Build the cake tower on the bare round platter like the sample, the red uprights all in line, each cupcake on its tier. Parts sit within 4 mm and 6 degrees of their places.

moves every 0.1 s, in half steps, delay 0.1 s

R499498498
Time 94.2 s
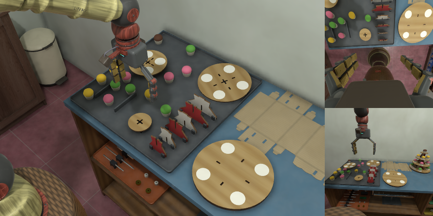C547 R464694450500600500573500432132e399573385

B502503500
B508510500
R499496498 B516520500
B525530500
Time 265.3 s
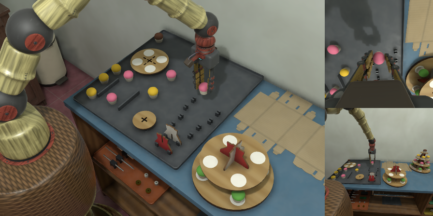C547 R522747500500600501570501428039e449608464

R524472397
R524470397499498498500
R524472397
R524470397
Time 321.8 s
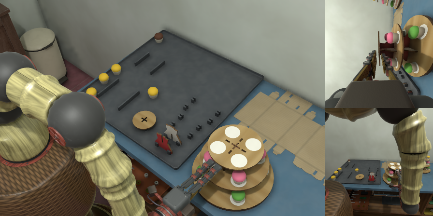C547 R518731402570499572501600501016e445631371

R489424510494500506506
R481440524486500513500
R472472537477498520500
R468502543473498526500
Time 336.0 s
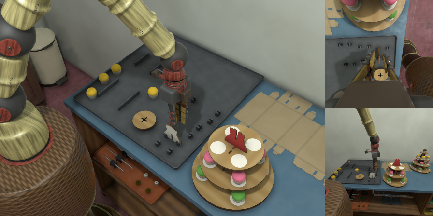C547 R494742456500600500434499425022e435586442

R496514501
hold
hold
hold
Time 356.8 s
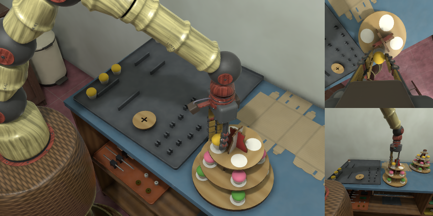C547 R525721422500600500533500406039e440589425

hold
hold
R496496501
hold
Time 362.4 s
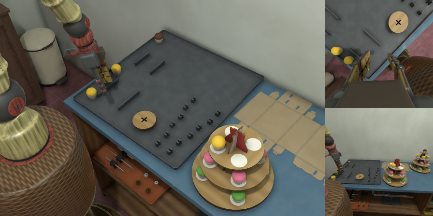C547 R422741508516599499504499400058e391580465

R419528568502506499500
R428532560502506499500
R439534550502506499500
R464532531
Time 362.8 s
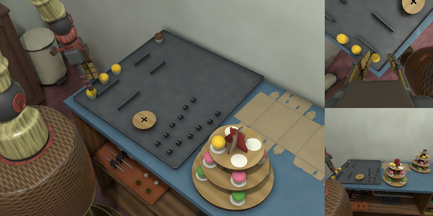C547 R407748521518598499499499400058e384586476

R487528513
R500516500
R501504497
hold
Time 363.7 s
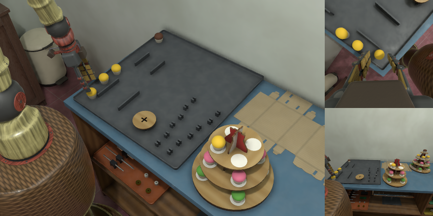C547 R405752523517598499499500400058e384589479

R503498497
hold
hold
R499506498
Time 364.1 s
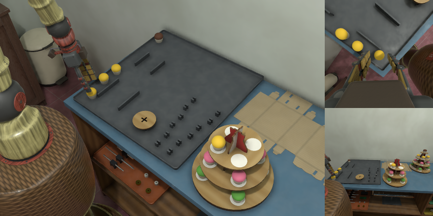C547 R406753522517598499499500400058e385589480

R499520496
R499538496e508532535
R499550496e508536544
R499544496
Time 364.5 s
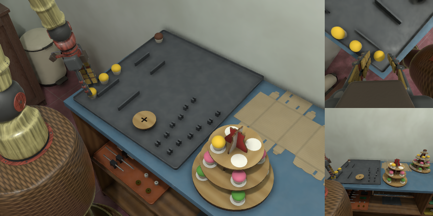C547 R406760522517598499499499400058e386594485

R499530498
R499512496
hold
hold
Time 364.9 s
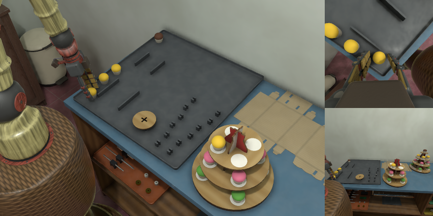C547 R405765522517598499499499400058e386597487

R501496497502500499481
hold
hold
hold
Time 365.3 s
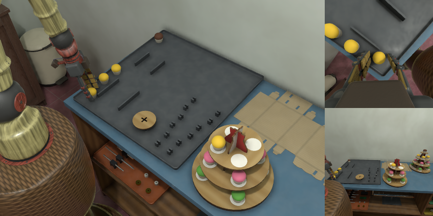C547 R405764522518598500499500400058e386597487

hold
hold
hold
hold
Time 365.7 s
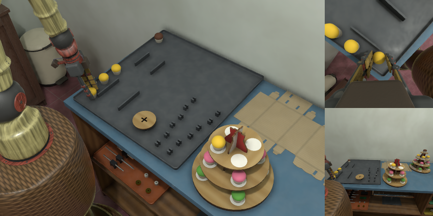C547 R405764522518598500499500400041e386597487

hold
hold
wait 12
R499484496
R503470495
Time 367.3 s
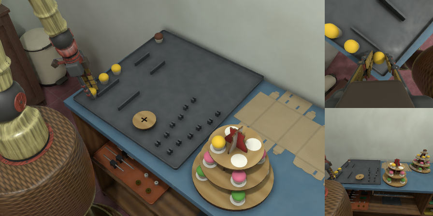C547 R405764522518598500499500400040e386597486

R514446487
R531434475
R555436458498502501500
R576448445498504501500
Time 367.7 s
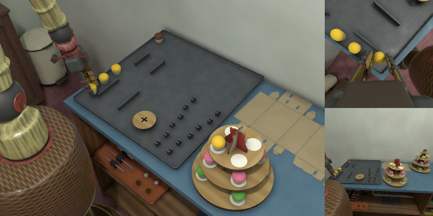C547 R410753519518598500499501400040e388587477

R588458436
R590458436499504498500
R588458436
R588458436499504498500
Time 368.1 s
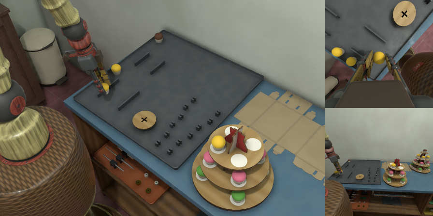C547 R428745507517599500496501400040e395581465

R590458436
R590458436497504499500e527482461
R591458437
R591458437497504499500
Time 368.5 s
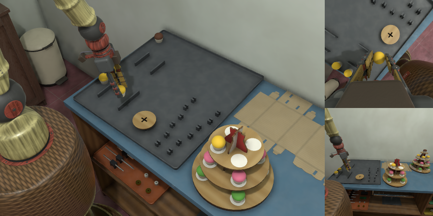C547 R446737494516599500494501400040e400576456

R590460436
R590458436499504496500
R590458436
R590458436497504499500
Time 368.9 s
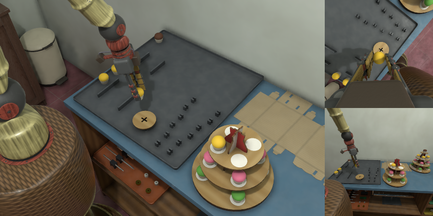C547 R464729482517599499492501400040e403574448

R590458436
R591458437497504499500
R591458437
R590458436
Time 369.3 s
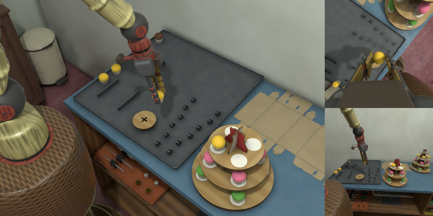C547 R483721469516599499490500401040e407574442

R588458436499504498500
R588458436
R589458438497504499500
R589458438497504499500
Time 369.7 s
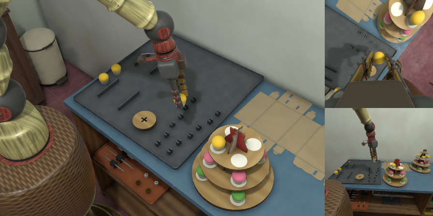C547 R502713457517599499488501401040e414575438

R589458438
R587458439497504499500
R587456439
R585456439499504498500
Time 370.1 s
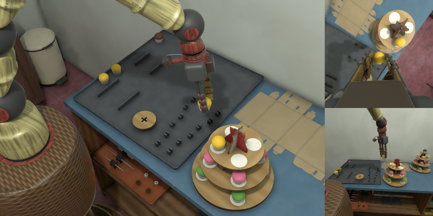C547 R521705444516599498486500401040e423578434

R585458439
R587460439499502496500
R587476439499504496500
R581498441
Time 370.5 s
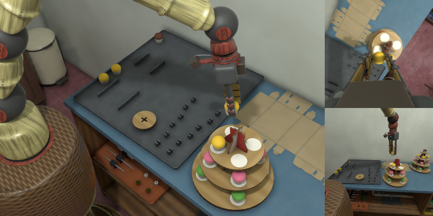C547 R539697432517599498484500401040e434584429

R562542453
R539578472
R515596489497502499500
R501590497
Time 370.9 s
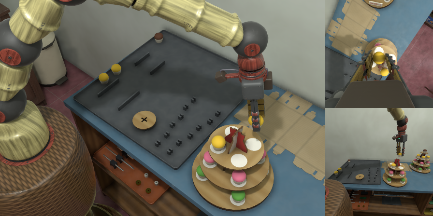C547 R552708423516599497483500402040e446593427

R494566502499500498500
R494540502
R494516500
hold
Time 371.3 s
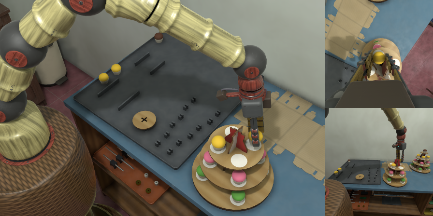C547 R552721423517599497482500402040e449597427

R496496501
hold
hold
hold
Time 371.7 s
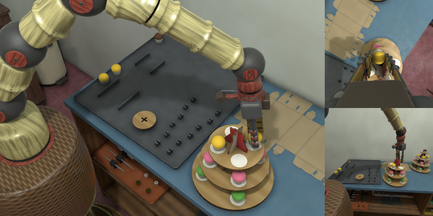C547 R551721423517598497482500402040e449597427

R496496501
R494494502
hold
hold
hold
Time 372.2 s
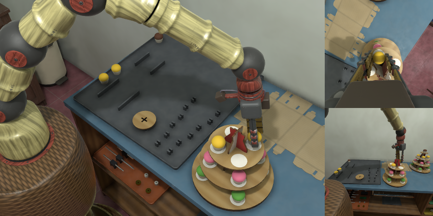C547 R551721423517598497482500402040e449596427

R497500499
R498504501
R498508501
R498508501
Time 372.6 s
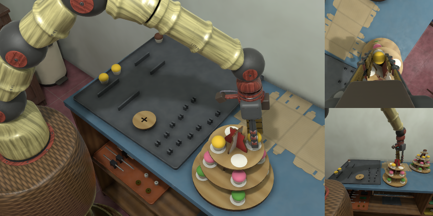C547 R551722424517599497482500402040e450597427

R497506499
R497504499500500500511
hold
R496498501
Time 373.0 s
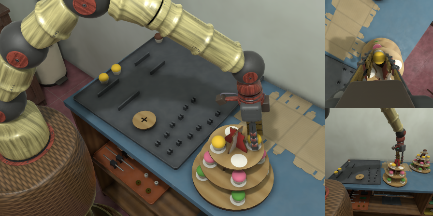C547 R551724423517599497482500402040e451598427

hold
hold
hold
hold
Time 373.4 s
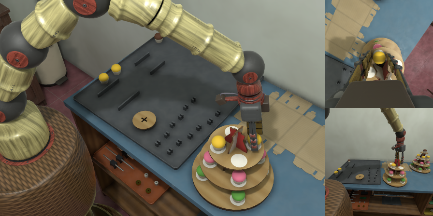C547 R551724424517599497482500402051e451598427

hold
R496482499e496508501
R496464499
R496434499
R494408502
R484396516500504500500
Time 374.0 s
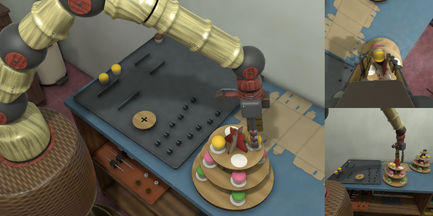C547 R551715424517598497482500402051e445594427

R469404532500508500507
R447438556501512502500
R430480574503514503500
R421514584503516503500
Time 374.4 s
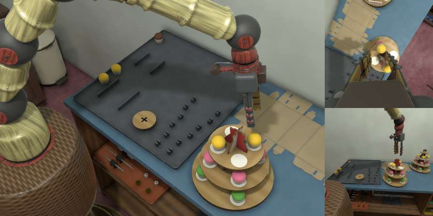C547 R544700432516599496476500403051e435586431

R421528584503516503500
R421534584501516504500
R423534583503516503500
R423534583503516503500
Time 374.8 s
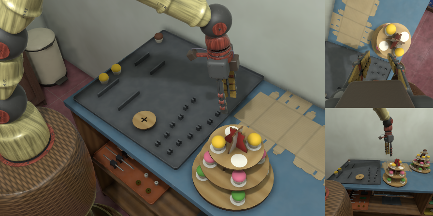C547 R528706449514599495465500406058e427583438

R422532581503516503500
R420532582503516503500
R420532582503518503500
R423534583504518505500
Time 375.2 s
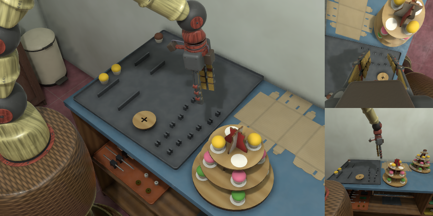C547 R512714466512599495454501411058e422582445

R423534583504516505500
R422534581505516503500
R422532581505516503500
R422532581503516503500
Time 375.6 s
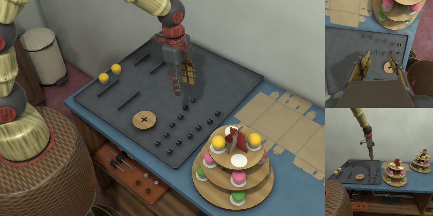C547 R496721483510599495443502418058e418582452

R423534583503516503500
R423534583503516503500
R422534581504516505500
R425532583506516504500
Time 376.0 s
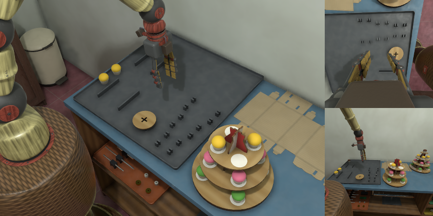C547 R480729500507600495434501425058e415584461

R425532583505516503500
R424534581503516503500
R425534583503516503500
R425534583506518504500
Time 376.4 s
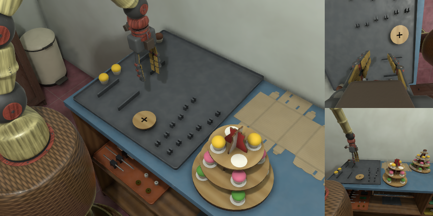C547 R464736517505600496426501433058e413588471

R425534583506518504500
R426532580506516504500
R426532582503516503500
R427532584505516503500
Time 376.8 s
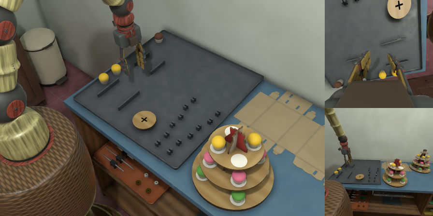C547 R448744534503600497418501443058e409593483

R426534582505516503500
R433530576506514504500
R440526567504514505500
R455518549503510503500
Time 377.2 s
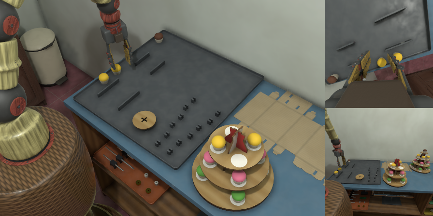C547 R433751551501600498412500452058e404599494

R470510531503506501500
R486502515
R497498503503502501500
R501498497
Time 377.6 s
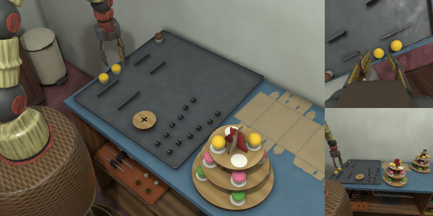C547 R428753557501600499410500456058e402601497

hold
hold
hold
R501496497
R503496495
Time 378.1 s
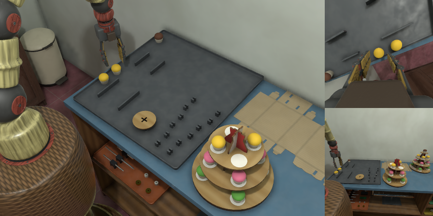C547 R428754557500600500410500456058e403601497

hold
hold
hold
R499506498
R499520498
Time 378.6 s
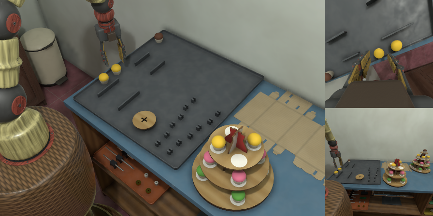C547 R428754557500600500410500456058e403601497

R499538498
R499546498
R499540498
R499526498
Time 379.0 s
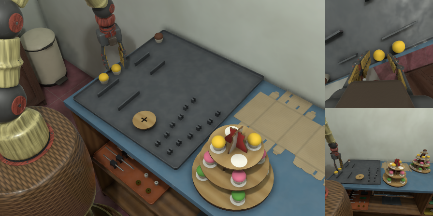C547 R428762557500600499410500456058e405607501

R499510498
hold
hold
R499496498501498502482
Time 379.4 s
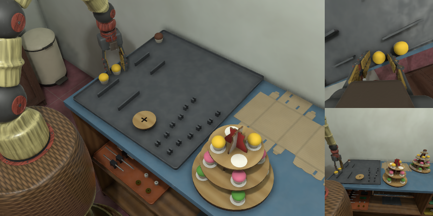C547 R428765557500600500410500456058e405608502

hold
R501498497500500500500
hold
hold
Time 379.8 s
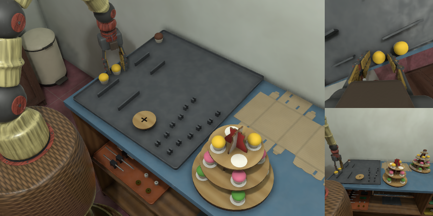C547 R428765557500600500410499456057e405608502

Re506498511
hold
hold
R499496498500500500497
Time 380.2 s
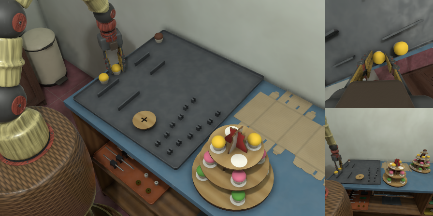C547 R428765557500600500410500456041e406607503

hold
hold
hold
hold
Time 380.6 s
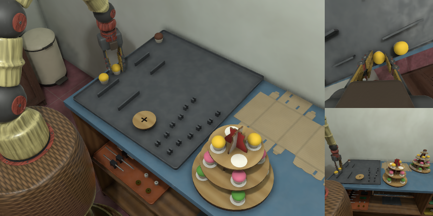C547 R428765557500600499410500456039e405607503

hold
R501484496
R504472492500500500503
R521462474502502499500
R541460452
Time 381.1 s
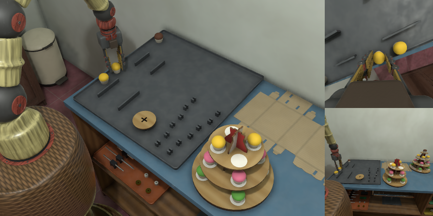C547 R429761555500600500410500456038e405604500

R559460431500504500500
R568464420498504501503
R571466417498504501500
R571466417500504500500
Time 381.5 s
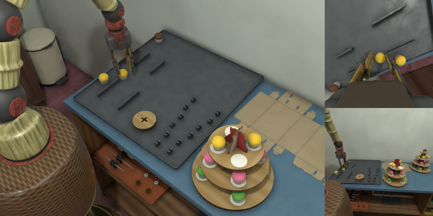C547 R443754541499600500409500459042e411598488

R570466415499504498500
R572468414497504499500
R573468416497504499500
R573468416497504499500
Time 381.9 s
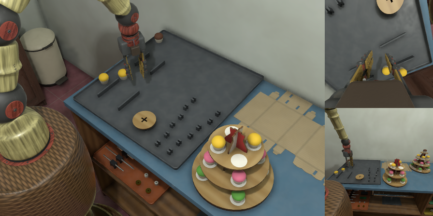C547 R458747524500600500408500461042e417593477

R573466416499504498500
R572466414498504501500
R573466416498504501500
R575466415497504499500
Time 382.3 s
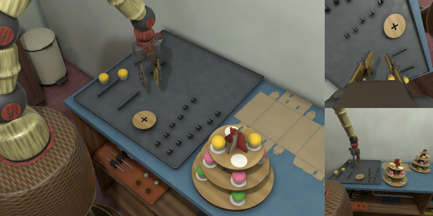C547 R473741507499600500407499464042e421589465

R574466418499504498500
R573466416499504498500
R573466416497504499500
R573466416497504499500
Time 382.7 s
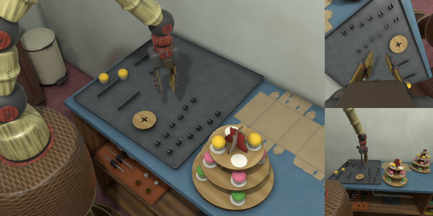C547 R488734490499600501406500467042e425588456

R574466418
R572466419497504499500
R572466419497504499500
R572466419497504499500
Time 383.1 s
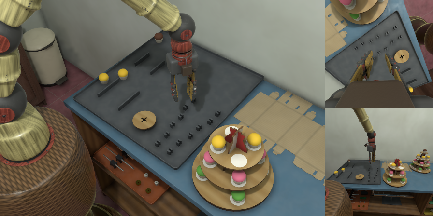C547 R504728473499600501405499470042e430588447

R571466417499504498500
R571466417499504498500
R570466419497504499500
R570464421497504499500
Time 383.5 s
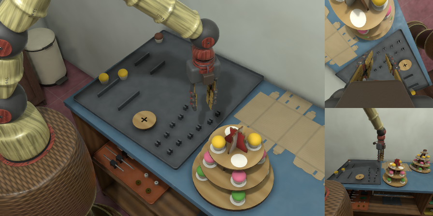C547 R519722456500600501404500472042e435590440

R570466419
R568470420499504498500
R560486429
R548506443497504499500
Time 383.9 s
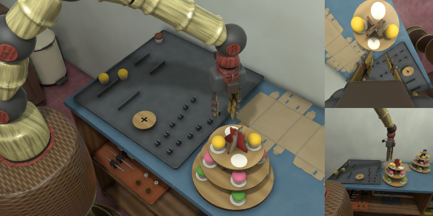C547 R534717440500600501403500475042e442594433

R529520467
R509524489
R496514499
R494502502
